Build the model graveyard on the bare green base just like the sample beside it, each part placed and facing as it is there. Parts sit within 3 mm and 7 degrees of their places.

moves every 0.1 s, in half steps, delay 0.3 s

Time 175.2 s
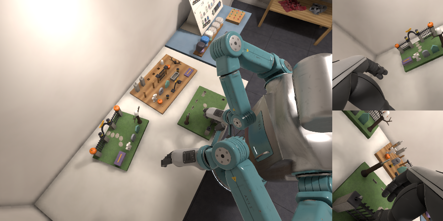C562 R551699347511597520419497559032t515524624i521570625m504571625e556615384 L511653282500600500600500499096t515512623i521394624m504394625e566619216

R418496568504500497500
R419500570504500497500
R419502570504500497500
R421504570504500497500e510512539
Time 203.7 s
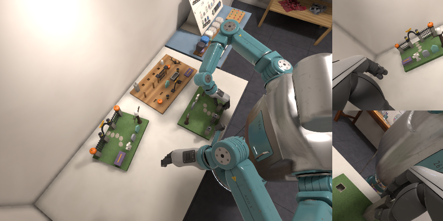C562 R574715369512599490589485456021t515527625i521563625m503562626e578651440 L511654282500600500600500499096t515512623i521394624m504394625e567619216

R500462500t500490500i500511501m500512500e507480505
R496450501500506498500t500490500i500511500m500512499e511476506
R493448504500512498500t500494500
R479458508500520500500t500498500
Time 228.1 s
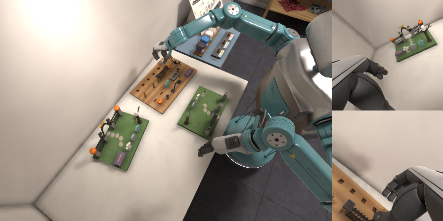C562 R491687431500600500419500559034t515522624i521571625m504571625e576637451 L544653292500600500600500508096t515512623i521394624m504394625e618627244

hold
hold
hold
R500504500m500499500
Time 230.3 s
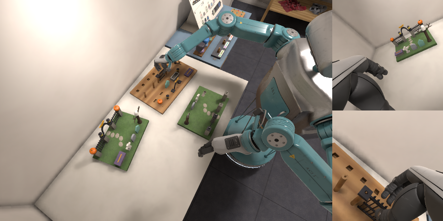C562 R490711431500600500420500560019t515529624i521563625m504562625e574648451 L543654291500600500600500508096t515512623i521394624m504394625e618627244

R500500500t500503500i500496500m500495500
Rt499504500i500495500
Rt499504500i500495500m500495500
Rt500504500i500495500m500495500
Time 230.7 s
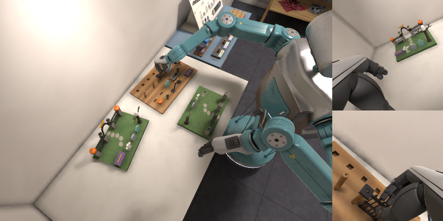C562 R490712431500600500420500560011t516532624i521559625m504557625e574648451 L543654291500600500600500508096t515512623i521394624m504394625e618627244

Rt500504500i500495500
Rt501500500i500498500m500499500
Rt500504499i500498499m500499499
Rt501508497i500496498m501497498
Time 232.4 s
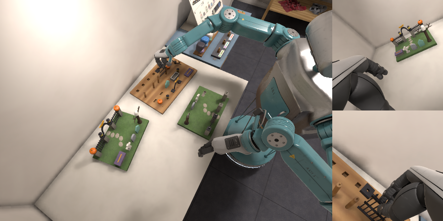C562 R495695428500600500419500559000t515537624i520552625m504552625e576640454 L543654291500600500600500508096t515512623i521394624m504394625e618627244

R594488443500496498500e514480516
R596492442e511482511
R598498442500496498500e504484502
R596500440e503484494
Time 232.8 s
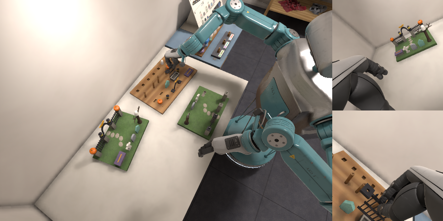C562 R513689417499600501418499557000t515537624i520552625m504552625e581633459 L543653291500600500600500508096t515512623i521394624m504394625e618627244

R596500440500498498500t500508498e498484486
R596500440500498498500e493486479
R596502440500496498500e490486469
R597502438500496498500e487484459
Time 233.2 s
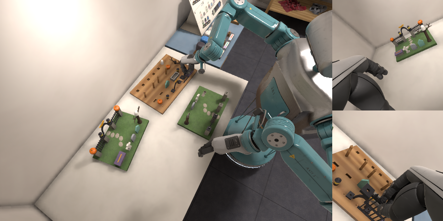C562 R533689405499600500417499556000t515537624i520552625m504552625e581630458 L543654291500600500600500508096t515512623i521394624m504394625e618627244

R597502438e486480447
R596500440500498498500e494460432
R596502440500496498500e497454428
R594504443e504450417
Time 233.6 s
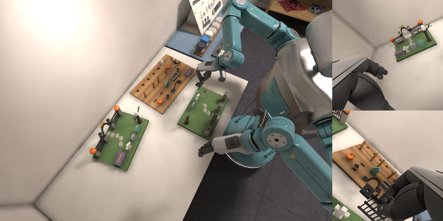C562 R554689392499600501416499554000t515537624i520552625m504552625e579626450 L543654291500600500600500508096t515512623i521394624m504394625e618627244

R584510448500498498500e504462417
R562518462
R538522477
R517514490
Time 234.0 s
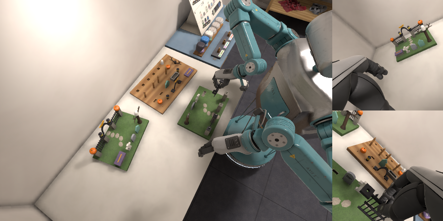C562 R573690381499600501414499552000t515537624i520552625m504552625e579616433 L544653291500600500600500508096t515512623i521394624m504394625e618627244

hold
hold
hold
hold
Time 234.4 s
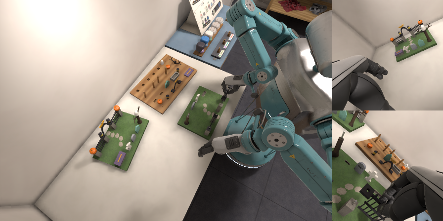C562 R578693378500600501414499552000t515537624i520552625m504552625e579617427 L543654291500600500600500508096t515512623i521394624m504394625e618627244

hold
R498502498
hold
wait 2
R504502502503492506500
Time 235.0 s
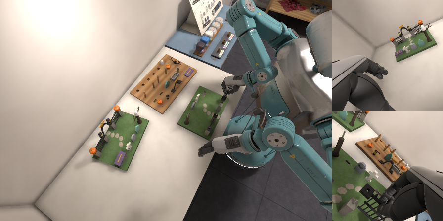C562 R578693377500600500414500552000t515537624i520552625m504552625e579617427 L543653291500600500600500508096t515512623i521394624m504394625e618627244

R506506501505486511500
R504514502503490510500
R502524502
R500530500
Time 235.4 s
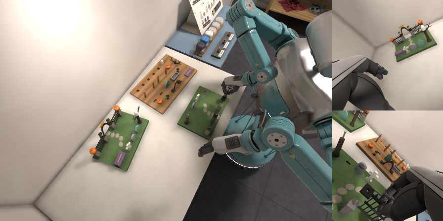C562 R578693378496600502412496547000t515537624i520552625m504552625e579617426 L543654291500600500600500508096t515512623i521394624m504394625e618627244

R500530500
R500530500
R500528500t499508497i500495498
R500518500
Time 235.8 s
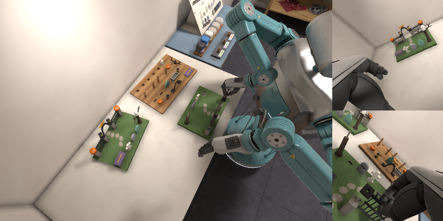C562 R578699378494600502411494546000t515537624i520552625m504552625e577620423 L543654291500600500600500508096t515512623i521394624m504394625e618627244

hold
hold
hold
R500500500502500500500
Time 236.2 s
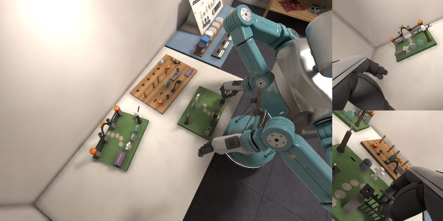C562 R578703378494600502411494546000t514537624i521552625m504552625e576622422 L543654291500600500600500508096t515512623i521394624m504394625e618627244

R498504498504504502500
R498506498
R500508500
R500510500
R500512500
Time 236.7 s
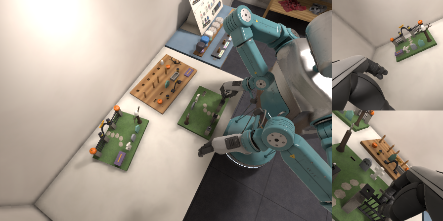C562 R578704378494600504412493547000t514537624i521552625m504552625e576623420 L543654291500600500600500508096t515512623i521394624m504394625e618627244

R500510500
R500510500
R500510500
R500510500
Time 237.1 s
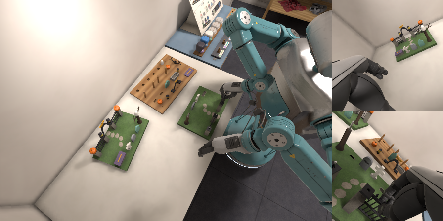C562 R578706378494600504412493548000t514537624i521552625m504552625e575624419 L543654291500600500600500508096t515512623i521394624m504394625e618627244

R500510500
R500510500
R500510500e503500490
R500510500e501502492
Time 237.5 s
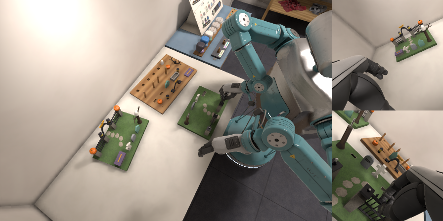C562 R578707378494600504412492548000t514537624i521552625m504552625e575626418 L543654291500600500600500508096t515512623i521394624m504394625e618627244

R500508500
hold
hold
Rt500506498i500497499
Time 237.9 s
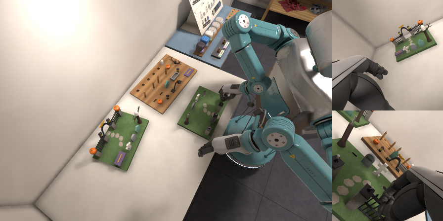C562 R578710378494600504412493548000t514537624i521552625m504552625e575626417 L543654291500600500600500508096t515512623i521394624m504394625e618627244

R500498500t500502500i500499500m500499500
Rt500499500i500501500m500501500
R500498500t500499500i500501500m500501500
R500496500t500498500i500502500m500502500
R500492500t500498500i500502500m500503500
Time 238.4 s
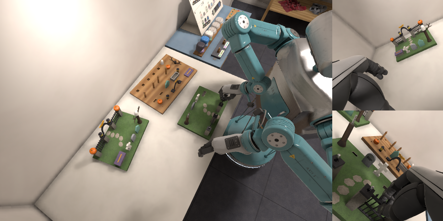C562 R578710378494600504412493548002t514536624i521553625m504552626e575626417 L543654291500600500600500508096t515512623i521394624m504394625e618627244

R498480500t500495500i500507500m500507500
R494466503500502500500t500489500i500513500m500514500
R475458513t501488500i500514500m500514500
R452460522500502498500t501493500i500510500
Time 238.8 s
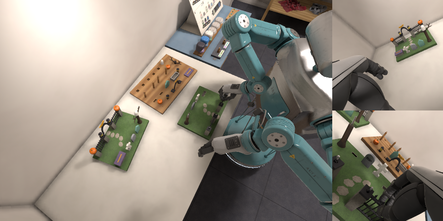C562 R578707378494600504412493548011t514532624i521558625m504558625e575625418 L543654291500600500600500508096t515512623i521394624m504394625e618627244

R426472535500504498500
R408484543500504498500
R401492546498504498500e510502569
R401496546498506498500
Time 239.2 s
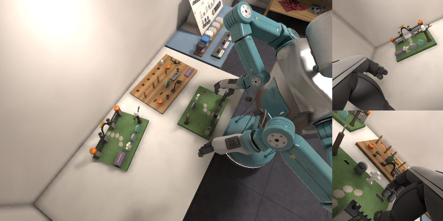C562 R566699383495600504413494550032t515523624i521570625m504570625e577621430 L543653291500600500600500508096t515512623i521394624m504394625e618627244

R401498546
R401500546498504500500
R401500546498506500500
R401500546498506498500e501516522
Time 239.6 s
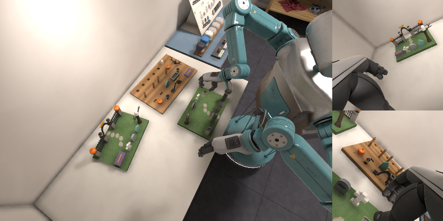C562 R548699392497600503415496552033t515523624i521571625m504570625e578623443 L544653291500600500600500508096t515512623i521394624m504394625e618627244

R401500546498504498500e499512512
R401500544498504500500
R401500546498506500500
R403502544
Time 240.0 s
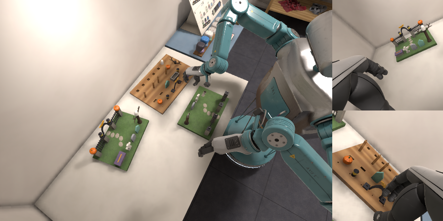C562 R527698401499600502417498556033t515523624i521571625m504570625e579626449 L543653291500600500600500508096t515512623i521394624m504394625e618627244

R408506541498504500500
R418514536500504500500
R444530523500502500500e485528478
R473544509e488522481
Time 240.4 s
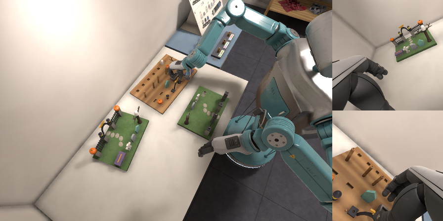C562 R507699411500600501419500558033t515523624i521571625m504570625e576632448 L543653291500600500600500508096t515512623i521394624m504394625e618627244

R492546501e493522493
R498540498e493522495
R500524498
R500508498
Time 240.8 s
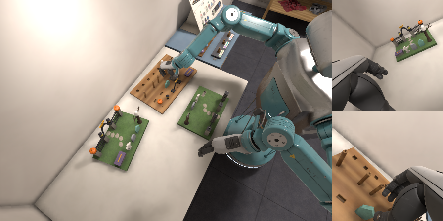C562 R499707415500600501419500559033t515523624i521571625m504570625e574638444 L543654291500600500600500508096t515512623i521394624m504394625e618627244

hold
hold
R500516498498502500500t500503500i500497500m501497500
R500530496t500505500i500495500m501495500
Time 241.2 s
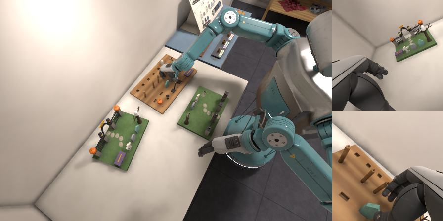C562 R499710414500600501419500559033t515523624i521571625m504570625e573639444 L543654291500600500600500508096t515512623i521394624m504394625e618627244

R500538498498502500500i500495500m500495500
R500534498t500504500i500495500m500495500
R500524500t500504500i500495500m500495500
R500512500i500495500m500495500
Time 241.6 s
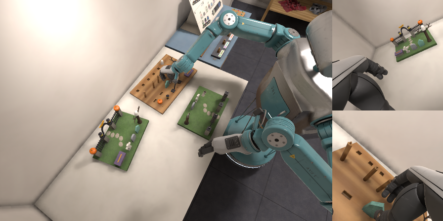C562 R499716414500600500420500560023t515527624i521566625m504565625e572642443 L543654291500600500600500508096t515512623i521394624m504394625e618627244

R500504500t500504500i500495500m500495500
Rt500504500i500495500m500495500
Rt500504500i500495500m500495500
R500500500t500504500i500494500m500495500
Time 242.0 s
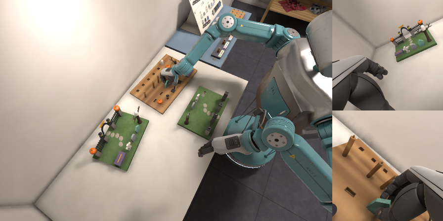C562 R499718414500600499420500560014t515531624i521560625m504560625e572644443 L543654291500600500600500508096t515512623i521394624m504394625e618627244

Rt500504500i500494500m500494500
Rt500501499i500498499m500499499
Rt500507498i500497498m500499498
Rt501512496i499495497m500498498
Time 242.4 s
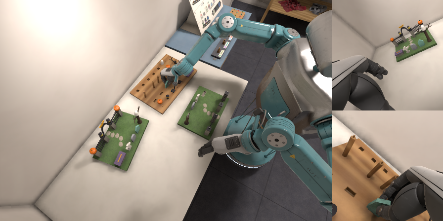C562 R498718414500600499420500560006t515533625i521554626m504554626e572644443 L543653291500600500600500508096t515512623i521394624m504394625e618627244

Rt501513496i499493497m500497498
Rm500496498
hold
hold
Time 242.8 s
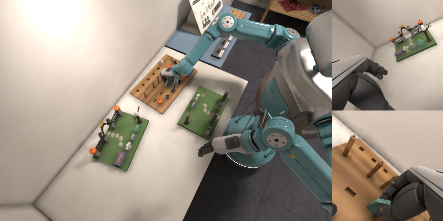C562 R499718414500600499420500560005t515535624i521555625m504555625e572644443 L543654291500600500600500508096t515512623i521394624m504394625e618627244

R500484500
R500464498
R503440494e506464503
R510426485500498500500e508456503
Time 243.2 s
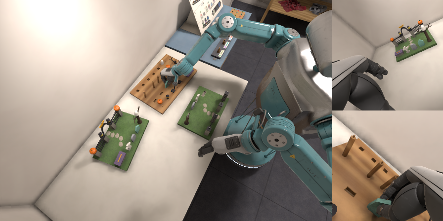C562 R499717414500600500420500560005t515535624i521555625m504555625e572644443 L543654291500600500600500508096t515512623i521394624m504394625e618627244

R520420467500496500500e510452499
R530426450500496498500e509454487
R542442429500496498500
R548458414500496500500
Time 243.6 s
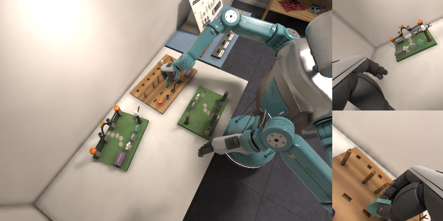C562 R501701409499600499419500559004t515535624i521555625m504555625e574636444 L543653291500600500600500508096t515512623i521394624m504394625e618627244

R555476407500496500500
R557486403500496500500e498480448
R557500401502494498500e497486438
R557510401e496496434
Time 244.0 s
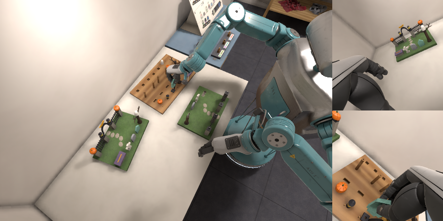C562 R510693394500600499418500557004t515535624i521555625m504555625e574629437 L543654291500600500600500508096t515512623i521394624m504394625e618627244

R553528407500496500500e494510436
R548542416498496500500e495518440
R541562435500496500500e494530446
R529574452500496500500e493538455
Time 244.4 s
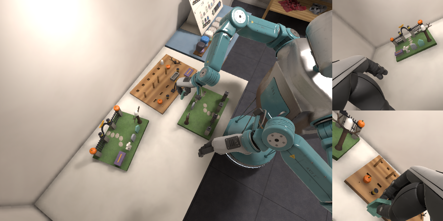C562 R522696373500600500416500554004t515535624i521555625m504555625e574628424 L543654291500600500600500508096t515512623i521394624m504394625e618627244

R515570474
R505550489
R502524498
R500508500
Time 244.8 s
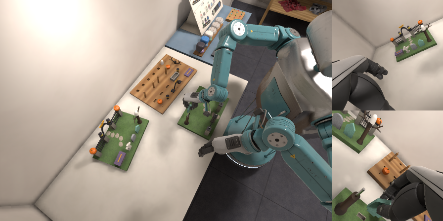C562 R529709362500600500414500552004t515535624i521555625m504555625e572635414 L543654291500600500600500508096t515512623i521394624m504394625e618627244

hold
hold
R500500502500498500500
R500502502498492500500
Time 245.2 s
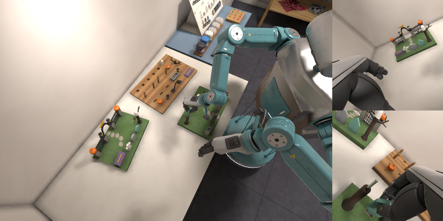C562 R529713362500600500414500552004t515535624i521555625m504555625e572637414 L543653291500600500600500508096t515512623i521394624m504394625e618627244

R500504504496488500500
R500508504496492500500
R500508502
R502510498e495520507
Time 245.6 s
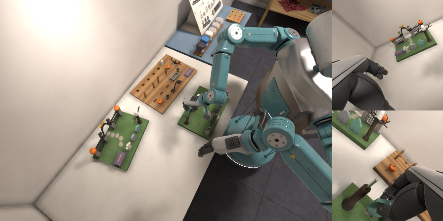C562 R529713362500600499412501548004t515535624i521555625m504555625e572637416 L543654291500600500600500508096t515512623i521394624m504394625e618627244

R502510498e495522509
R500512502
R500508502
R500510500
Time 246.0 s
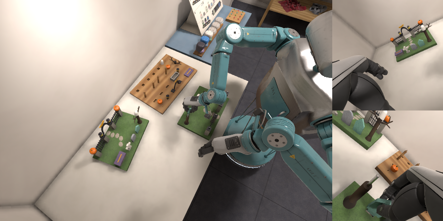C562 R529715362500600498411501547004t515535624i521555625m504555625e571640418 L543654291500600500600500508096t515512623i521394624m504394625e618627244

R498510498
R500510500
R500508500
hold
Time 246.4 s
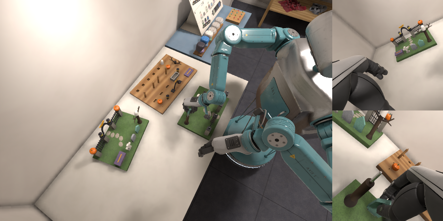C562 R529717363500600498412501547004t515535624i521555625m504555625e570642417 L543654291500600500600500508096t515512623i521394624m504394625e618627244

R500502500
hold
hold
Rt500506499i500496499m500498500
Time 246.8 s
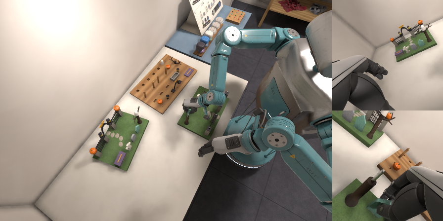C562 R529718363500600498412501547004t515535624i521555625m504555625e570642417 L543653291500600500600500508096t515512623i521394624m504394625e618627244

R500500500t499500500i500499500m500499500
Rt500499500i500501500m500501500
R500498500t500499500i500502500m500502500
R500496500t500498500i500503500m500503500
R500492500t500498500i500503500m500503500
R500480500t500492500i500510500m500510500
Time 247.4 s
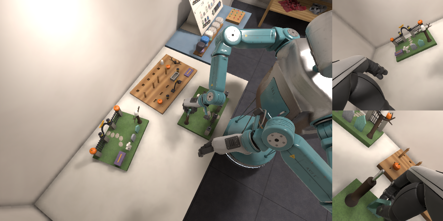C562 R529718363500600498412501547007t515533624i521556626m504556625e570642417 L543654291500600500600500508096t515512623i521394624m504394625e618627244

R498464502t500487500i500515500m500515500
R496450515t500487500i500515500m500515500
R492446533500502498500t500493500i500509500
R485454560500504498500t500497500e506468554
